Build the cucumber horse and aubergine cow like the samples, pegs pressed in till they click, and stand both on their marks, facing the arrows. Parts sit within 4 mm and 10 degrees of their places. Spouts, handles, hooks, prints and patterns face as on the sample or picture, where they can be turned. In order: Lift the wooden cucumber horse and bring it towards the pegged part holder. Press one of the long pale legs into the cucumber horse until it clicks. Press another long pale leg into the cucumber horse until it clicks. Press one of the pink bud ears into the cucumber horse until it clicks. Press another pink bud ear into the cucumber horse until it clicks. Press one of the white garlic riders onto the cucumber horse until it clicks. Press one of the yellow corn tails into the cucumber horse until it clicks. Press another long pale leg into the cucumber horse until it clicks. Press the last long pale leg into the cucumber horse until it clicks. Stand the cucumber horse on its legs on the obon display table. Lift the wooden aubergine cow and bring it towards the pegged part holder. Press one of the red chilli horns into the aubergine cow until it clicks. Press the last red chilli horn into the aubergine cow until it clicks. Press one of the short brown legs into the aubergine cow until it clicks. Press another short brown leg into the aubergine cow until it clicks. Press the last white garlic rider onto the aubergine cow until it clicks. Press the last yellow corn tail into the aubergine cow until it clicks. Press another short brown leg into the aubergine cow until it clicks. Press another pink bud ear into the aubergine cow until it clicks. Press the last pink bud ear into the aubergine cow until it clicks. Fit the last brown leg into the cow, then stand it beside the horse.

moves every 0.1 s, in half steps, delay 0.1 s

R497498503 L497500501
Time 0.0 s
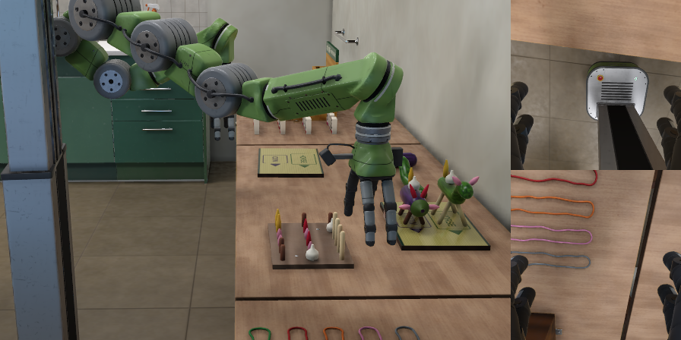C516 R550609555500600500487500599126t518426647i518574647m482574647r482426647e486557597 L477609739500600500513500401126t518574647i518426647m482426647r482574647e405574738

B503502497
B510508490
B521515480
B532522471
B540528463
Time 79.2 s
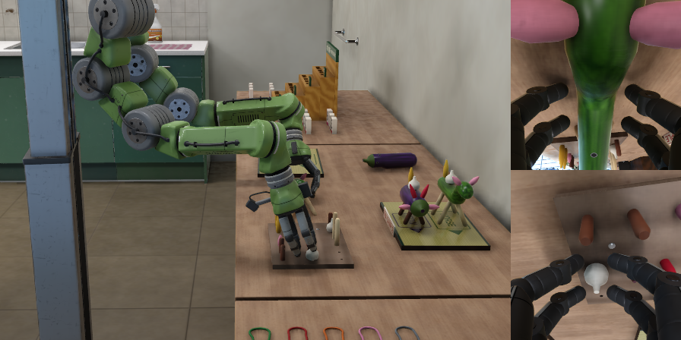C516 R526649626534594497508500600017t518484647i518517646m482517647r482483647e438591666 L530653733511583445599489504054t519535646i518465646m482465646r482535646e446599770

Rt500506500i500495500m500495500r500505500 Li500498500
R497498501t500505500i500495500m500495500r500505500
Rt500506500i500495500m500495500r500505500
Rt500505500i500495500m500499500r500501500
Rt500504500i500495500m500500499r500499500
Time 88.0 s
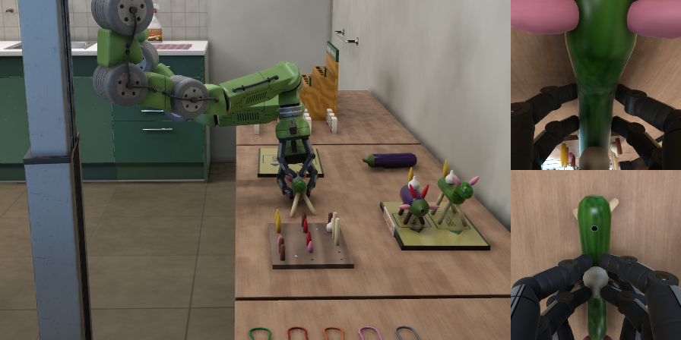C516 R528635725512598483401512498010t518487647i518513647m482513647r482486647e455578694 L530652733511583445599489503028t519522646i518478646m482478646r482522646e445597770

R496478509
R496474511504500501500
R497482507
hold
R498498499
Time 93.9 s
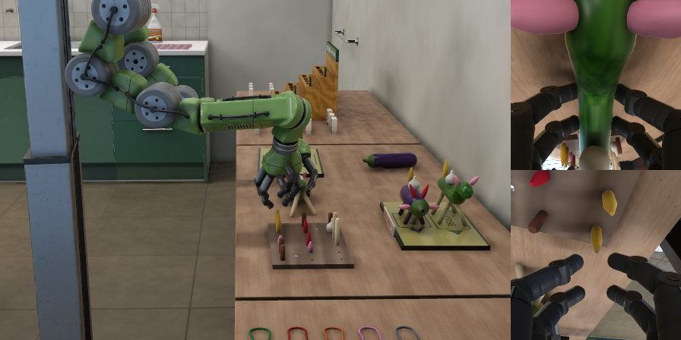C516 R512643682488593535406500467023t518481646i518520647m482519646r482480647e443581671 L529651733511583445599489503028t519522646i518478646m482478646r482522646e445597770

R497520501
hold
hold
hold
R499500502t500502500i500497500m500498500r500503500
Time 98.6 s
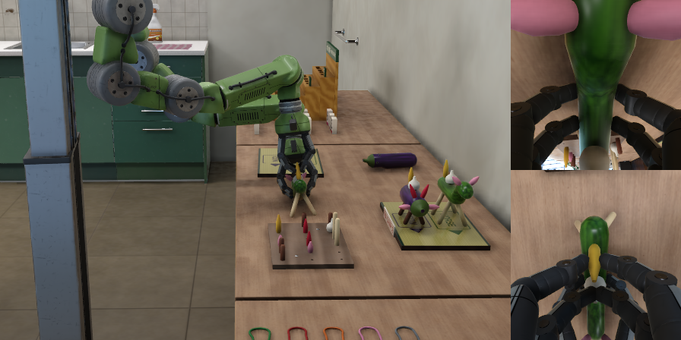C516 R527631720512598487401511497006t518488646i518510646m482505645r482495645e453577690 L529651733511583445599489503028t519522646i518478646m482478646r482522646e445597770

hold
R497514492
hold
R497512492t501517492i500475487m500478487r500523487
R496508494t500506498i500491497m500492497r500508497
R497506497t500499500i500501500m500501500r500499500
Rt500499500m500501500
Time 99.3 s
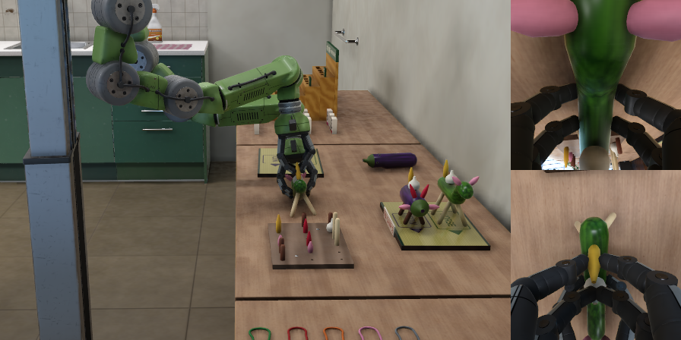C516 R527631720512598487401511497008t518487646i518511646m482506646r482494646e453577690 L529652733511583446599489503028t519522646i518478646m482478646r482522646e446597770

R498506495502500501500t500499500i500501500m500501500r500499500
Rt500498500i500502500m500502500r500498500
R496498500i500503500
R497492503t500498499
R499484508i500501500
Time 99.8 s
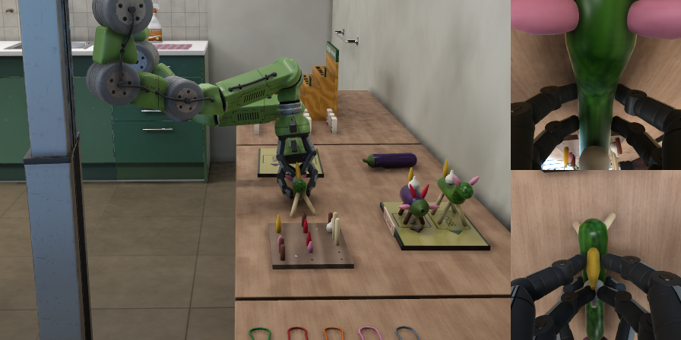C516 R527631720511599488401511497014t518484646i518514646m482509646r482491646e453577690 L529651733511583445599489503028t519522646i518478646m482478646r482522646e445597770

R498482510499502502500t501500500i500501500m500504500r500496500
R499484508t500501501m500506500r500494500
R500488504m500506501 Lt500478490m500531486
Ri500501501r500496501
hold
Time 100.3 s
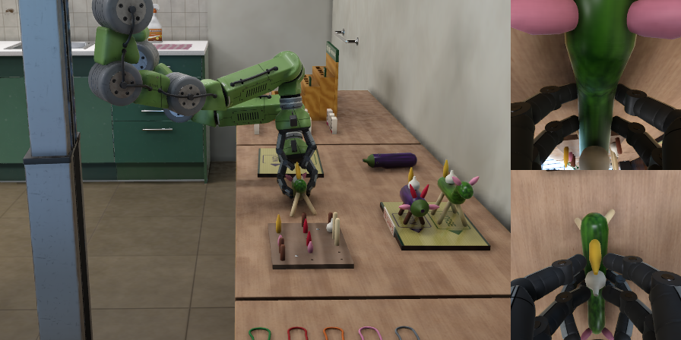C516 R527628722510599487401510498015t518484647i518515647m482515646r482485646e454576691 L529651733511583445599489503028t519522646i518478646m482478646r482522646e445597770

Ri500501500m500501500
Rt501503500i500497500m500497500r500503500
R498500499t501505500i500494500m500495500r500506500
Rt500505500i500495500
Rt500505500i500494500m500495500r500506500
Rt499500500i500499500m500495500r500506500
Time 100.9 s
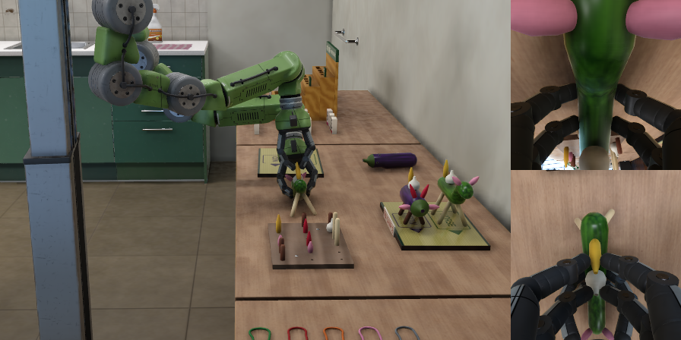C516 R527628722510599487401510498007t518489647i518512647m482510647r482491647e454576691 L529652733511583445599489503028t519522646i518478646m482478646r482522646e445597770

Rt500499500i500499499m500495500r500505500
Rt500502499i500496498m500499499r500502499
Rt500512495i500484493m500488493r500513493
Rt500521490i500473486m500476486r500524485
Rt500525486i500466479m500469480r500531479
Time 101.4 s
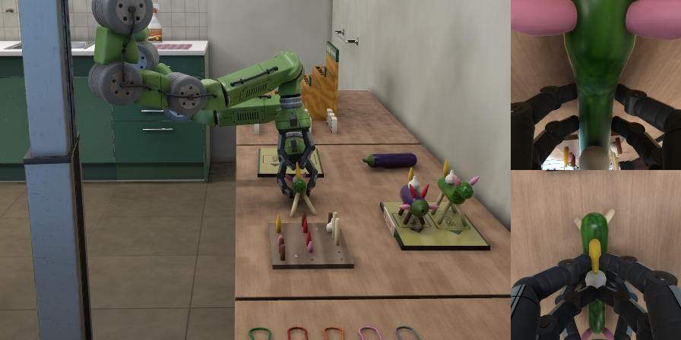C516 R527628722510599487401510498004t518490646i518510647m482506645r482495646e454576691 L529651733511583445599489503028t519522646i518478646m482478646r482522646e445597770

Rt500524487r500530480
R498500499t500523487
R496502499m500471482
R497508497
R497514492
R496518490
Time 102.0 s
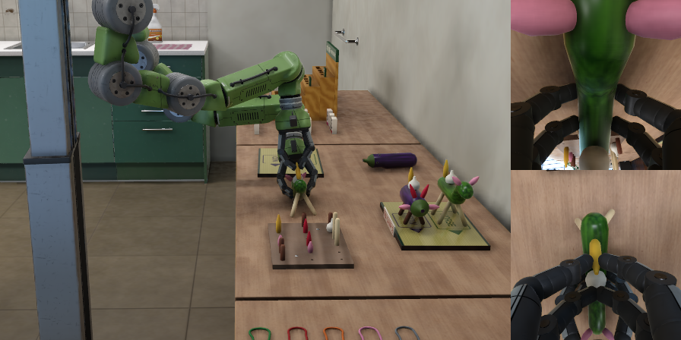C516 R527629722511599487401511498003t518491646i518510646m482505645r482496645e454576691 L529652733511583445599489503028t519522646i518478646m482478646r482522646e445597770

R496524490
R496524490
R496522490499500502500
hold
hold
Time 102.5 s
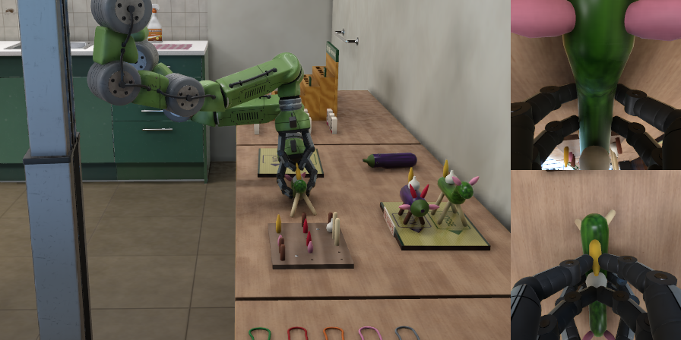C516 R527629721512598487401511498003t518491646i518510646m482505645r482496645e454576691 L529652733511583445599489503028t519522646i518478646m482478646r482522646e446597770

R496508494t500512495i500482492m500484492r500516492
R498498499t500499500i500499500m500499500r500501500
R498498499i500501500m500501500r500499500
Rt500499500i500501500m500501500r500499500
Rt500499499i500502499m500501499r500499499
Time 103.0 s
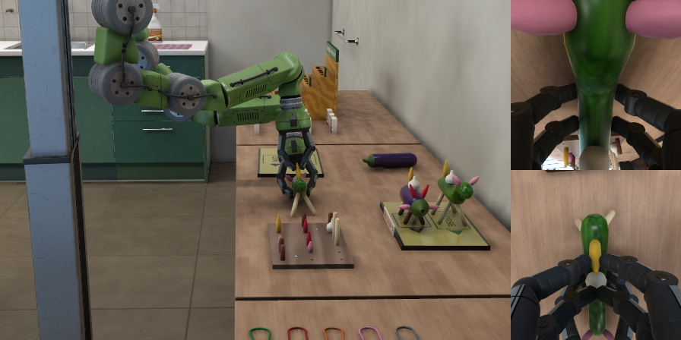C516 R527629721511599486401510498007t518489646i518511647m482507646r482493646e454576691 L530652733511583445599489503028t519522646i518478646m482478646r482522646e445597770

R495498502t500498499m500502499r500498499
R494484509t500492500i500508500m500509500r500490500
R495466513t500491501m500510501r500489501
R502452494499510497500t500494501i500505501
R509452467500526496500t501500500
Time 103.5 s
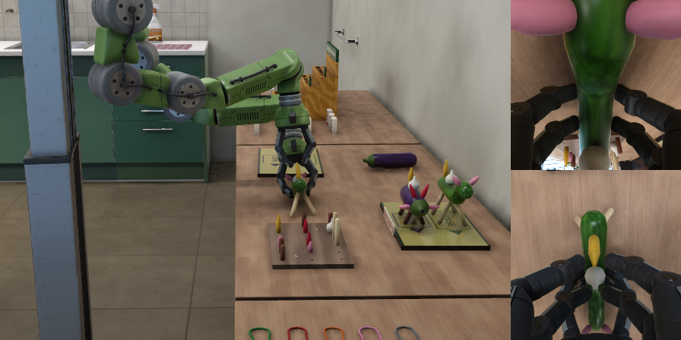C516 R527624723511599487401511498022t518480646i518518646m482516646r482484646e454573692 L529651733511583445599489503028t519522646i518478646m482478646r482522646e445597770

R514468445499546491500m500502501r500498500
R516486433499560487500t500501500
R517498431500566485500
R516502433500568485500
R515504435500568483500
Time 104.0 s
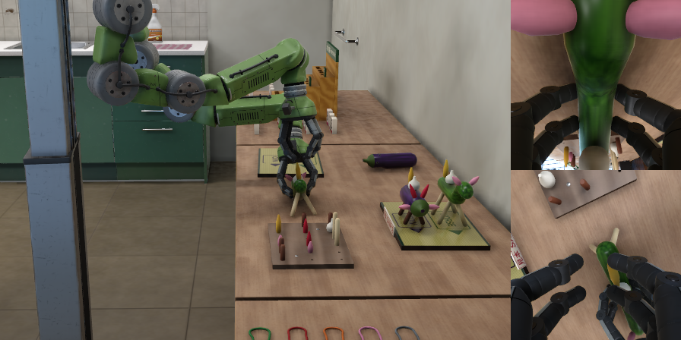C516 R531619708513597481413520544023t518481646i518519647m482519647r482481646e455575687 L529651733511583445599489503028t519522646i518478646m482478646r482522646e445597770

R515504437499568480500 L497496501
R515504437499568480500 L497482501
R515504437502566479500e505514487 L497466501497496501500
R515506437502566479500e505514487 L500454500486482507500
R515508437501566477500e505518487 L501450503472466517500
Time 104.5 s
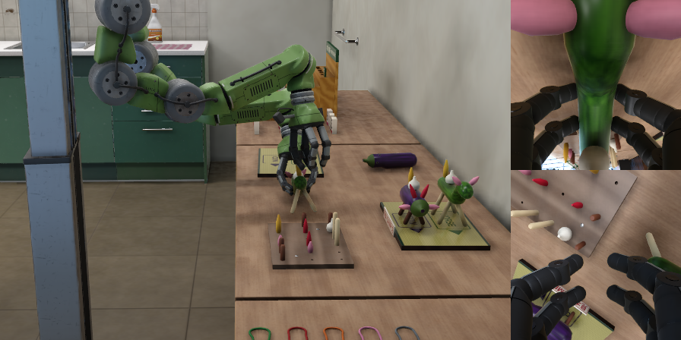C516 R536620690515595474459531586023t518481647i518519647m482519647r482481646e455580683 L529647733512582444599490505028t519522646i518478646m482478646r482522646e444596771

R515508437502566475500e505520487 L503454503462458524500
R515508437502564475500e505518487 L501460503459456527500
R515510437503564475500 L501464503456458530500
R515510437502564473500 L503466503455460531500
R515510437503564471500 L503466503454464533500
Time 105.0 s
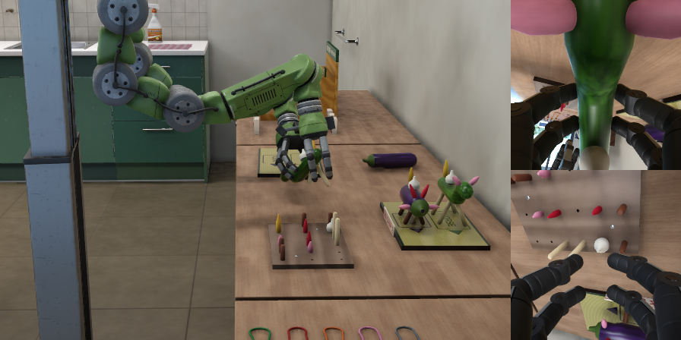C516 R541623673518592466522530593023t518481647i518519647m482519647r482481646e456585680 L531635733520562425589520541028t519522646i518478646m482478646r482522646e441597774

R515512437504564469500 L501466503453468535500
R515514437504564469500 L504466501453470537500
R515516437505562467500 L504466501452472539500
R516520433505562467500 L504466501451476541500
R515528431506558470500 L504466501449480540500
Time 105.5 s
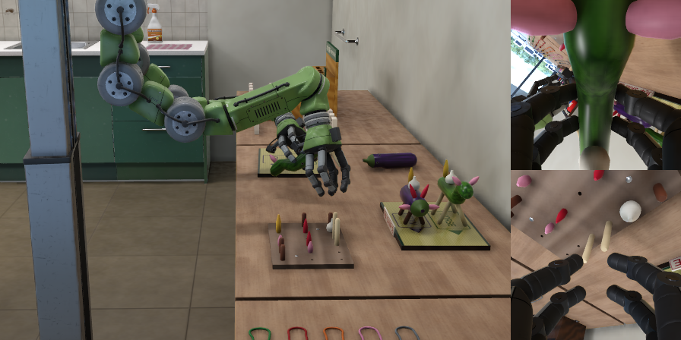C516 R545627656521588458575513565023t518481647i518519647m482519647r482481646e458590676 L532626734528535410561566544028t519522646i518478646m482478646r482522646e439598777

R513546441505540478500 L504466501449484540500
R509560456501520487500 L504468501449488542500
R503556477500506494500 L504468501449492542500
R499542493 L504468501449494542500
R497522501 L504466501448498544500
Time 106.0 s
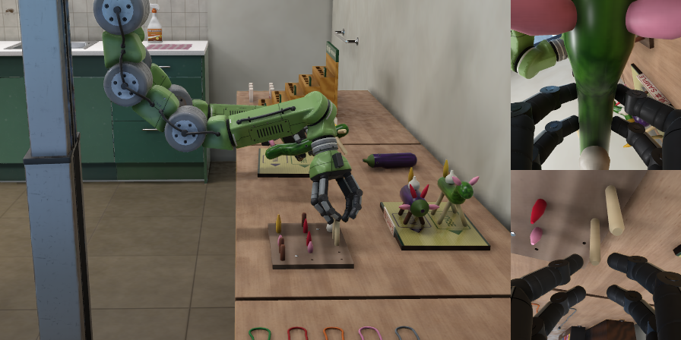C516 R548640644521587455590500543023t518481647i518519647m482519647r482481646e458594673 L534616734532502405525596511028t519522646i518478646m482478646r482522646e441597778

L503466499448502544500
L504464500451506541500
L504466500455508536500
L506464500466506525500
L504466500478504517500
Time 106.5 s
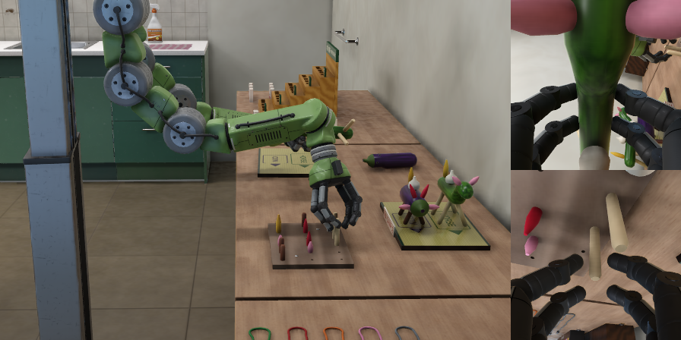C516 R548642645522587455590500544023t518481647i518519647m482519647r482481646e458594673 L536607734533473410488594468028t519522646i518478646m482478646r482522646e444597777

L501476498489502506500
hold
hold
L497498501500500500500
hold
hold
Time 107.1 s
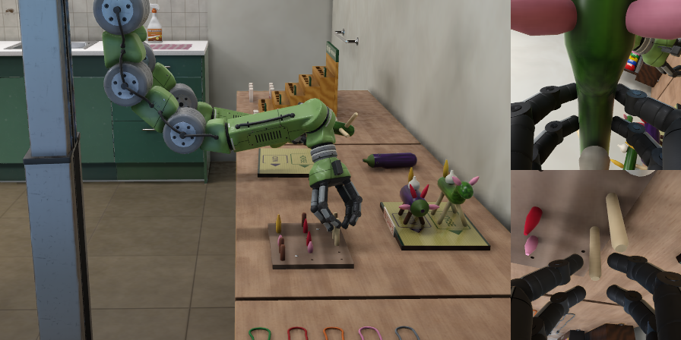C516 R548642645522587455590500544023t518481647i518519647m482519647r482481646e458594673 L537603734534468411482590461028t519522646i518478646m482478646r482522646e444597777

R497500501t500503500i500497500m500497500r500502500
R497502501t500505500i500495500m500494500r500505500
R497502501t500505500i500495500
Rt500505500i500494500m500494500r500505500
Rt500505500i500494500m500494500r500505500
Rt500505500i500494500m500494500r500505500
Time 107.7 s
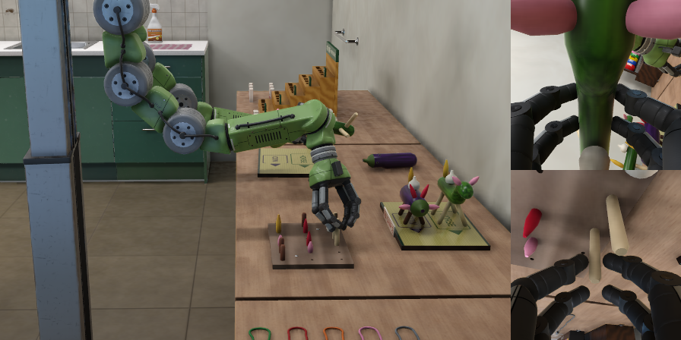C516 R548642645522587455590500544010t518487647i518513647m482512647r482487647e458594673 L537603734534468411483590461028t519522646i518478646m482478646r482522646e444597777

Rt501500500i500499500m500494500r500505500
Rt500499500m500495500r500505500
R498490499r500505500
R498480499t500504499i500494498m500496498r500503499
R498466499t500509497i500488496m500490495r500508496
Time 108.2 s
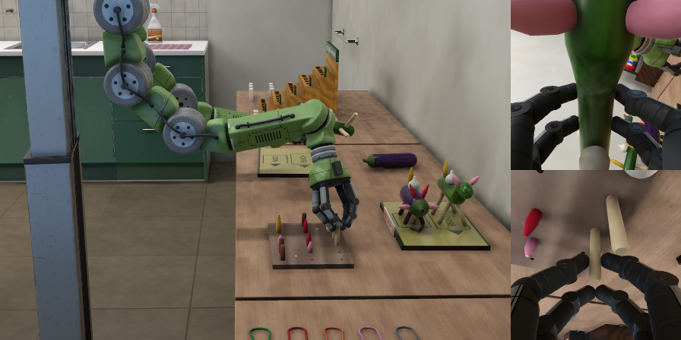C516 R548641645522587455590500544010t518487647i518512647m482506648r482492647e458594673 L537603734534468411483590461028t519522646i518478646m482478646r482522646e444597777

R497454501t500513494i500483492m500484491r500514492 L497498501
R498430510502500501500t500513494i500481491m500483491r500515492
R496414520506498502500r500515492
R498408538517494507500
R501410556527490509500e534448501 Le504500501
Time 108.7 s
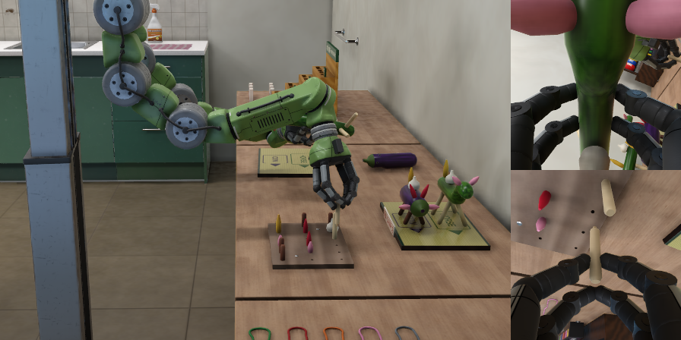C516 R548625648522588458589499545006t518489647i518511647m482504646r482494646e461589674 L537603734534468411483590461028t519522646i518478646m482478646r482522646e444597777

R503416568532486511500e537440500 Le504502501
R501422574534484512500
R500426580537484511500
R499430582537484511500
R499432584537484509500e525436502 Le502500501
